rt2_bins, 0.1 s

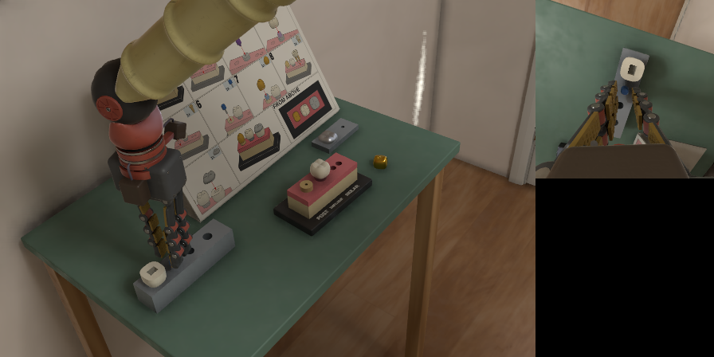R 769 290 79, 0 0 -100, 94 34 0, 22. Camera 170 646 747, 55 -54 -64, -74 -66 -9

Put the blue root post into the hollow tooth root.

0 129 128 125 128 128 128 212
